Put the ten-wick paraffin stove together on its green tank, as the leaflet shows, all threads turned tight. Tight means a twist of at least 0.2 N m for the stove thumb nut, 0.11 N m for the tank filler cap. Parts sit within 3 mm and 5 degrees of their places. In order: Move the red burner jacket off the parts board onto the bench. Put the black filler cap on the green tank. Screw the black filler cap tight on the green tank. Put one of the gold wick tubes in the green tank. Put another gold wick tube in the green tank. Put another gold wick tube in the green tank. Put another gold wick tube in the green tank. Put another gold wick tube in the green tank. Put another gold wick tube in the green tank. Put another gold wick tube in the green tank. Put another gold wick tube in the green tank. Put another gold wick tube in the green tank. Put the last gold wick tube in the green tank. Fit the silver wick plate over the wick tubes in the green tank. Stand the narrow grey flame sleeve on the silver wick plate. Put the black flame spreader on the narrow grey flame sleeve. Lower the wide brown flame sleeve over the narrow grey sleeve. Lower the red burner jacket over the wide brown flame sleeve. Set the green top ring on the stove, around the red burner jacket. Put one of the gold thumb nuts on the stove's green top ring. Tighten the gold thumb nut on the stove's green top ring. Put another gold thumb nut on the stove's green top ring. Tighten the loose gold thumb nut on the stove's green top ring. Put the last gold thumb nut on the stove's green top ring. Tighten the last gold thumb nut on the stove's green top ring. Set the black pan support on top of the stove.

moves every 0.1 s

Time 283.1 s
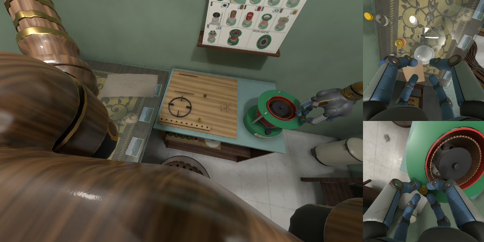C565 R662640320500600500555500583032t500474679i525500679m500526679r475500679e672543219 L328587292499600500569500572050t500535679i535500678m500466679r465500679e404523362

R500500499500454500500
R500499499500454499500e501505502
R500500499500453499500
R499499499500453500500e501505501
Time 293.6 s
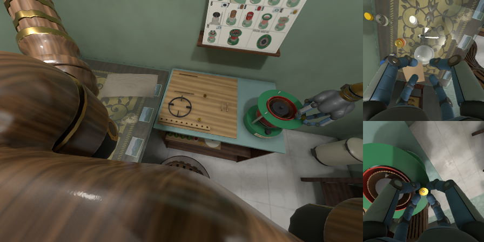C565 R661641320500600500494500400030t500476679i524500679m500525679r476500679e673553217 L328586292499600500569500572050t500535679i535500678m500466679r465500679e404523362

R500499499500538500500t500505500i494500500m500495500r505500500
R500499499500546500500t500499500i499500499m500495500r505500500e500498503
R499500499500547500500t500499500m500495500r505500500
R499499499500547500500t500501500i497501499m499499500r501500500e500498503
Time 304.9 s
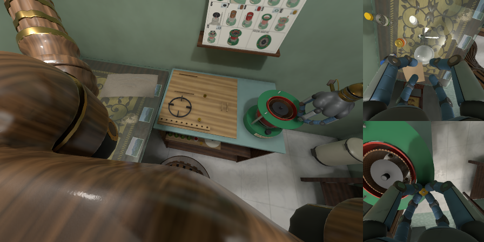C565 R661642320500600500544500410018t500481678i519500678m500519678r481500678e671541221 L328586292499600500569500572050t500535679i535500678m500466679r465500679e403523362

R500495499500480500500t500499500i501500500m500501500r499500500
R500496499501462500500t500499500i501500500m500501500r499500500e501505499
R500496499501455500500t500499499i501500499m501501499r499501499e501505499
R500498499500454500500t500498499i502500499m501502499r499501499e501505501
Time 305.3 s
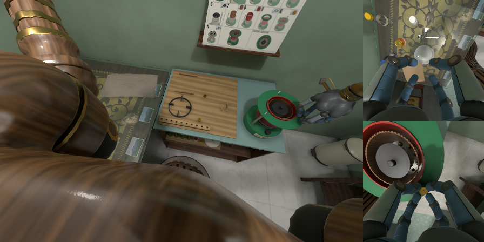C565 R662641320500600500580500440023t500479679i521500678m500522679r479499678e672543219 L328587292499600500569500572050t500535679i535500678m500466679r465500679e403523362

R500500499500453500500t500497500i503500500m500503500r497501500
R500501499500453500500t500496501e501507501
R500500499500453500500i503500501m500502501r497500501
R500499499500453500500e501506501
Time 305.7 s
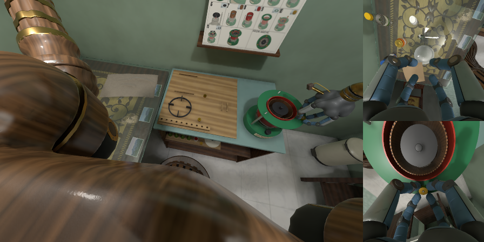C565 R662641320500600500600500508029t500475679i524500678m500524678r476500678e672545219 L328587292499600500569500572050t500535679i535500678m500466679r465500679e403523362

R499499498500453500500t500499500m500501500
R499500499500453500500m500501500r499500500e501504501
R500500499500454500500
R500500499500454500500e500502503
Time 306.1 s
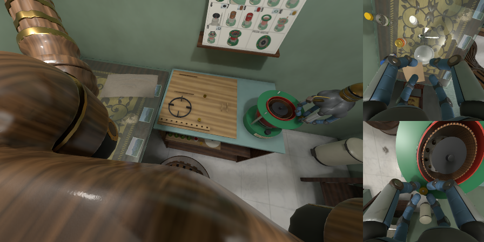C565 R661641320500600500576500565031t500475679i525500678m500525679r475500679e673548218 L328587292499600500569500572050t500535679i535500678m500466679r465500679e403523362

R500500499500453500500
R500499499500453499500
R500499499500453500500e501504501
R499499499500453500500
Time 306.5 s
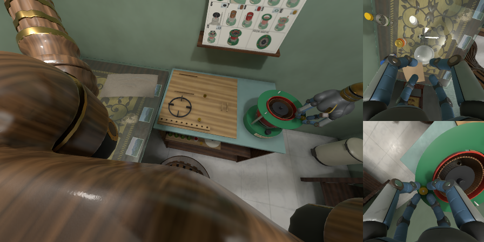C565 R662641320500600500505500600031t500475679i525500678m500525679r475500679e673549218 L328587292499600500569500572050t500535679i535500678m500466679r465500679e403523362

R500499499500454500500e500501504
R500500499500454500500
R500499500500453500500
R499500499500453500500e500502503
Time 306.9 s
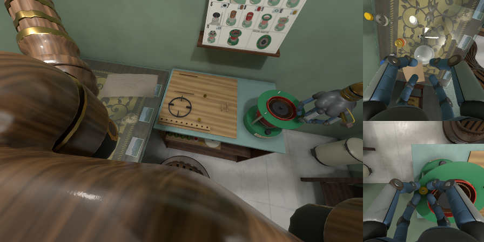C565 R662641320499600500446500584031t500475679i525500678m500525679r475500679e673551218 L328587292499600500569500572050t500535679i535500678m500466679r465500679e404523362

R500500498500453500500
R500499499500453500500e500501503
R500499499500454500500
R499499499500454500500e501504500
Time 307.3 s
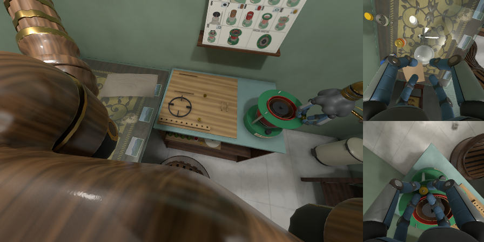C565 R662640320499600499402500519031t500475679i525500678m500525679r475500679e673551218 L328586292499600500569500572050t500535679i535500678m500466679r465500679e404522362

R499500499501453500500
R500500499501453499500e500501502
R500501499500453500500
R500500499500453500500e500501503
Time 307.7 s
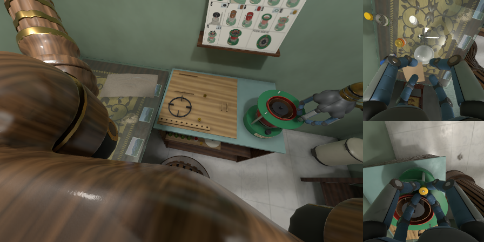C565 R661641320500600500410500457031t500475679i525500678m500525679r475500679e673553218 L328587292499600500569500572050t500535679i535500678m500466679r465500679e403523362

R500500499500454500500
R500500499500454500500e500502502
R500501499500453500500
R500501498501454500500e500502501
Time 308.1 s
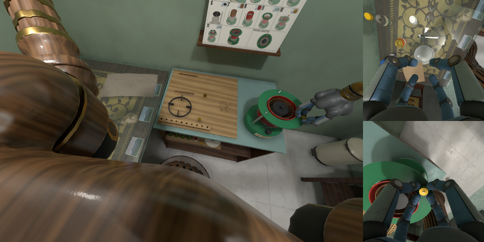C565 R662641320500600499460499408031t500475679i525500678m500525679r475500679e673553218 L328586292499600500569500572050t500535679i535500678m500466679r465500679e404522362

R500500499501470500500
R500500499500489500500
R499500499500498500500
hold
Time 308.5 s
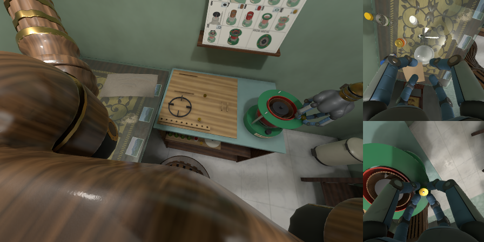C565 R662641320500600500496500400031t500475679i525500678m500525679r475500679e673553218 L328586292499600500569500572050t500535679i535500678m500466679r465500679e404522362

Rt500501500i499500500m500499500r501500500
Rt500505500i496500500m500495500r504500500
R500498498500502500500
R500498498501516500500t500505500i496500500m500495500r505500500
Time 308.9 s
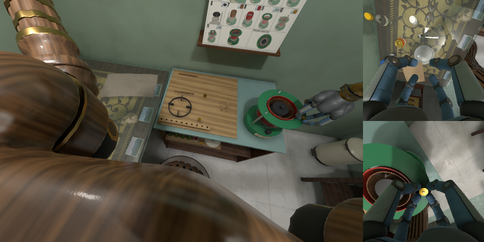C565 R661641320500600500495500400026t500477679i523500679m500523679r477500679e673553218 L328586292499600500569500572050t500535679i535500678m500466679r465500679e404522362

R500499499501534500500t500501500i496500500m500495500r505500500
R500500499500544500500t500500499i501500500m500499500r505500500e500498504
R500500499500546500500t500510495i488500494m500487493r512499494
R500500499500546500500t500519490i475500485m499475484r524499484
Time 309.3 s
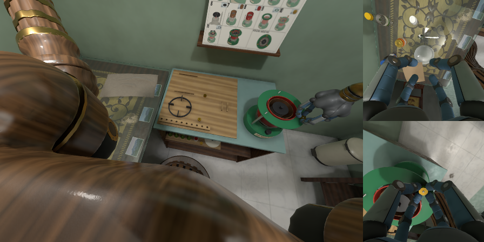C565 R662641320500600500446500416023t500478679i522500679m501520680r480501680e673553217 L328586292499600500569500572050t500535679i535500678m500466679r465500679e404522362

R500500499500546500500t500525484i466500476m499466475r533498475e500498504
R500499499500546500500t500524485i468500477m499467476
R500499499500546500500i468500478m499467477r532498477e500498503
R500498499500546500500i469500479
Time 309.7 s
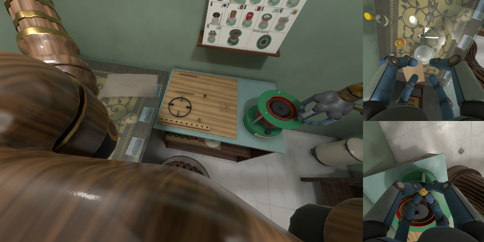C565 R661642320500600500404500471018t500481678i519500677m501518678r481501678e673553218 L328586292499600500569500572050t500535679i535500678m500466679r465500679e403523362

R499498499500546500500e500498503
R499498498500546500500
R500498498500546500500e500498502
R500498498500546500500
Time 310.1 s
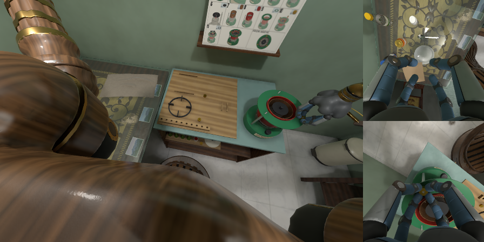C565 R661642320500600500408501540018t500481678i519500677m500518678r481501678e673552218 L328586292499600500569500572050t500535679i535500678m500466679r465500679e403523361

R499498498500546500500e500498502
R499498498500546500500e500497502
R499498499500546500500e500497502
R499498498500546500500e500498502
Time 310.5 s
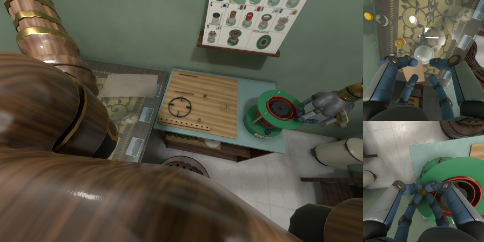C565 R661642320500600500464501593018t500481678i519500677m500518678r481501678e673551218 L327587292499600500569500572050t500535679i535500678m500466679r465500679e403523361

R499498498500546500500r532497477e500498501
R499499498500546501500e500498501
R499498498500546501500
R499498498500546500500e500497501
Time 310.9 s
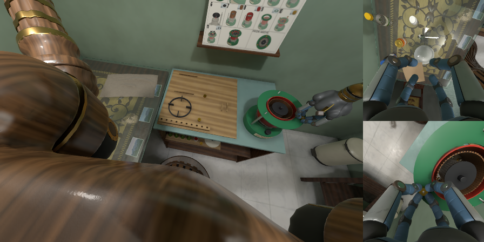C565 R661642320500600500525501597018t500481678i519500677m500519678r481501678e673551218 L327587292499600500569500572050t500535679i535500678m500466679r465500679e403523361

R499499498500546500500
R499499498500546500500e499495503
R499498498500546500500
R499498498500546500500
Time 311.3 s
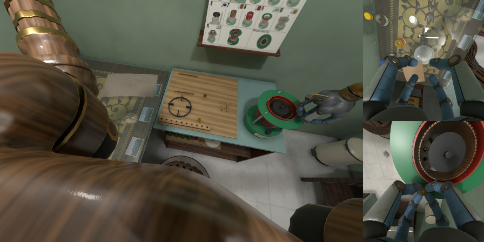C565 R662641320500600500587501550018t500481678i519500677m500519678r481501678e672548218 L328586292499600500569500572050t500535679i535500678m500466679r465500679e403522361

R499499499500535500500e500496503
R499498499500517500500
hold
Rr532496477
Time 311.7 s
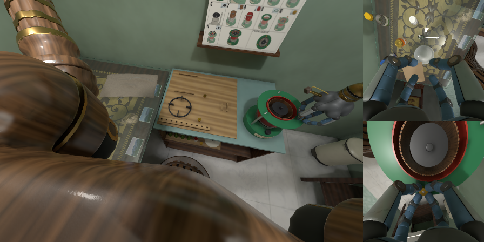C565 R662642320499600500598501519018t500481678i519500677m501519678r481501678e672547219 L328587292499600500569500572050t500535679i535500678m500466679r465500679e403523362

hold
R499498498501507500500
R499498498501521500500
R499498499500523500500
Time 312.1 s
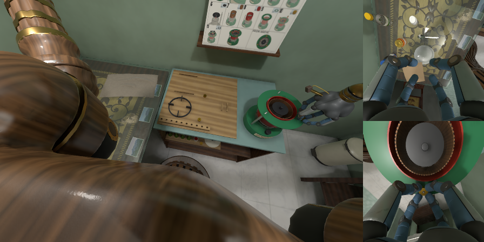C565 R661642320499600500599501510018t500481678i519500677m501519678r482501678e672548218 L328586292499600500569500572050t500535679i535500678m500466679r465500679e403523361

R499498499500513500500
hold
hold
R499498499500514500500e500497503
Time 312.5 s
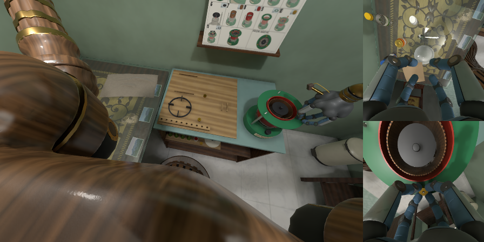C565 R661642320499600500600501493018t500481678i519500677m501518678r482501678e672548218 L328586292499600500569500572050t500535679i535500678m500466679r465500679e403523362

R499498499500527500500t500523486i469501479m497468478r532495477
R499499499500520500500
hold
R499498499
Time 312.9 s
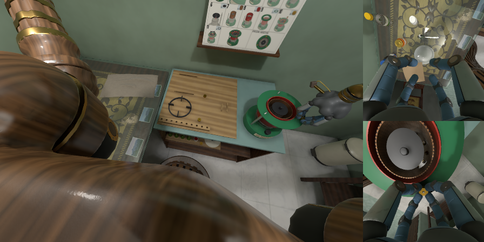C565 R662643320499600500595501468018t500481678i519499677m501518678r482501678e672548218 L328587292499600500569500572050t500535679i535500678m500466679r465500679e403523362

hold
R499498499500503499500
R499498499500515499500i469502479r532493477e499495505
R499498499500525500500
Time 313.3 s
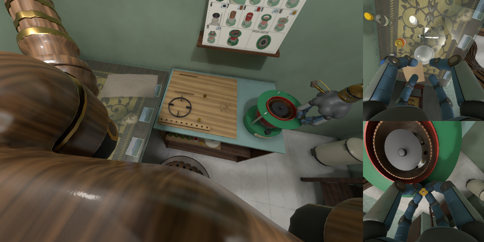C565 R661642320500600500591500459018t500481678i519499677m501518678r482501678e672546219 L328587292499600500569500572050t500535679i535500678m500466679r465500679e403523362

R499498499500519500500
R499499499500508500500
Ri469503479m495468478
hold
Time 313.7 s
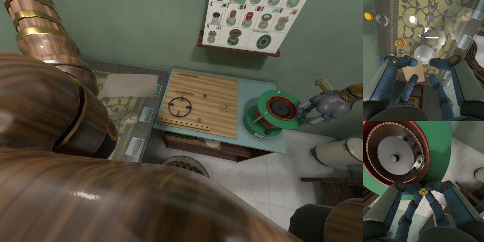C565 R661642320500600500583500445018t500481678i520499678m502518678r482502678e672546219 L328586292499600500569500572050t500535679i535500678m500466679r465500679e403523362

R499498499500503500500
R499498499500515500500
R499498499500525500500i469504479m494468478r532491477e500497503
R499498499500519500500
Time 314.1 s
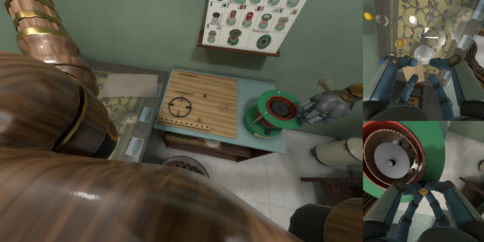C565 R661642320500600500571500429018t500481678i520498678m503518678r482502677e672546219 L328587292499600500569500572050t500535679i535500678m500466679r465500679e403523362

hold
R500498499500502500500i468506479m492468478r532490477
hold
hold
Rt501523485i468507478m491468477r531489477
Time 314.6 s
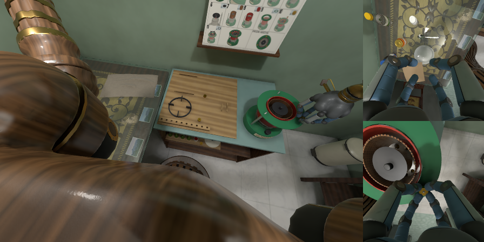C565 R661643320500600500567500426018t500481678i520498678m503518678r482502677e672546219 L328587292499600500569500572050t500535679i535500678m500466679r465500679e403523362

hold
hold
hold
hold
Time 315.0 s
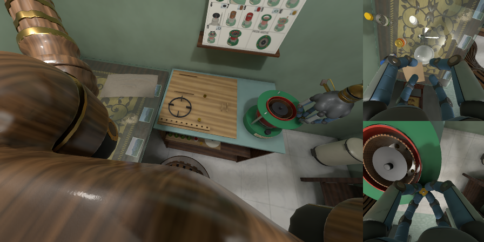C565 R661643320500600501567500426018t500481678i520498678m503518678r482502677e672546219 L328587292499600500569500572050t500535679i535500678m500466679r465500679e403523362

Rt501523486i468508478m491468478r532488477
hold
R500497499
hold
Rt501523486i468508478m491468478
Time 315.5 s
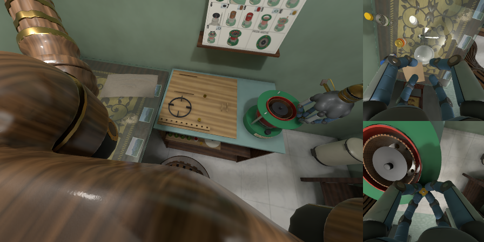C565 R661643320500600500567500426018t500481678i520499678m502518678r482500678e672546219 L328587292499600500569500572050t500535679i535500678m500466679r465500679e403523362

R499498499500504500500t501523485
R499498499500513500500t501523485
R500497499500521500500t501523485m490468478e499496504
R500497499500517500500t501523486
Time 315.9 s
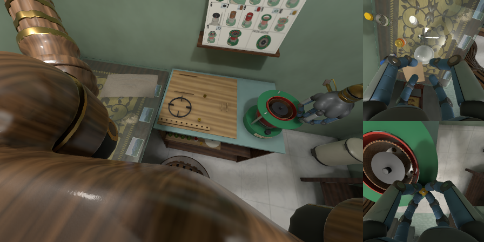C565 R661642320500600500554501416018t500480678i520499678m502518678r482501678e672545219 L328587292499600500569500572050t500535679i535500678m500466679r465500679e403523362

Rt501523486r532488477
Rt501524486
Rt501524485
Rt501524485
Rt502524485
Rt502524485i468508478m489469478
Rt502524485
Rt502524485r532487476
Rt502524485
Rt502524485
Rt502524485
Rt502524485
Rt502524485m488469478
Rt502524484
Rt502524484
R499496499t501513493i483504491m496483491r517496490
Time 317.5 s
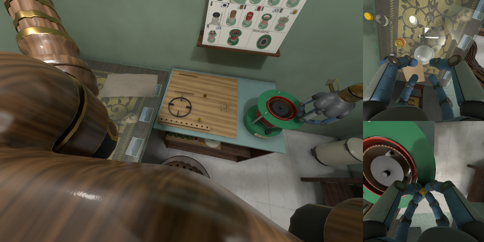C565 R661642320500600501550501414019t500480678i520499678m501518678r482501678e672544219 L328586292499600500569500572050t500535679i535500678m500466679r465500679e403523362

R499494499t500500501i499500500m501500500r501500500
R499493499500491500500t500499500i501500500m500501500r499500500
R500494499500472500500t500498499i501501499m499501499r499499499e500500503
R499498499500459500500t500498499i502500499m499502499r498499499e501504502
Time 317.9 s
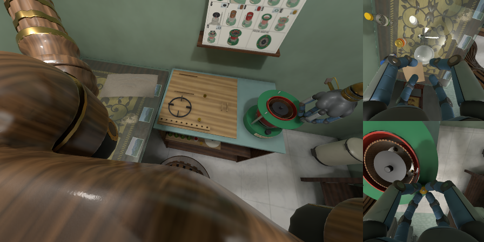C565 R662640320500600501566501425021t500479678i521499678m502520678r481501678e672544218 L328586292499600500569500572050t500535679i535500678m500466679r465500679e403523362

R500500499500454500500t500496500i504500500m499505500r495499500
R500501499500453500500m499505501r495499501e501507501
R500502499500454500500i503501501m499504501r496500501
R500502499500454500500t500499500e501506502
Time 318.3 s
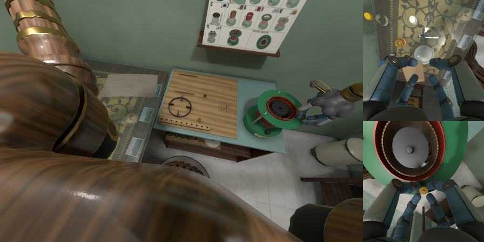C565 R661641320500600500598500478029t500475678i524499678m501524678r476500678e672547218 L328587292499600500569500572050t500535679i535500678m500466679r465500679e403523362

R500501499500453500500r498500501
R500501499500458500500e500502504
R499501499500476500500
R499499499500492500500
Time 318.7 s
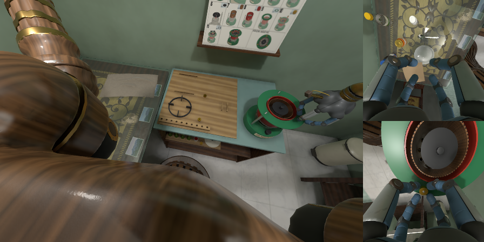C565 R661641320499600500591501541031t500475678i525500678m500525679r475500679e673548218 L328587292499600500569500572050t500535679i535500678m500466679r465500679e403523362

hold
hold
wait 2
R500501499
hold
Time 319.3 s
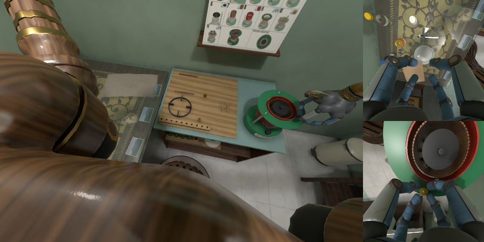C565 R661641320499600500590501543031t500475678i525500678m500525679r474500679e673548218 L328586292499600500569500572050t500535679i535500678m500466679r465500679e404523362

R500501499
hold
hold
hold
R501499499500500499500t500504500i496500500m500495500r505500500
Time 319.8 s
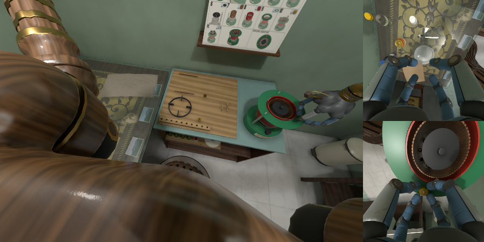C565 R661642320499600500590501543031t500475678i525500678m500525679r474500679e673548218 L328586292499600500569500572050t500535679i535500678m500466679r465500679e404523362

R501499499500503499500
R500499498500520499500t500504500i496500500r505500500
R500499498500538500500t500504500i495500500m500495500r505500500
R500499499500532500500t500504500i500499500m499500500r505500500e500498503
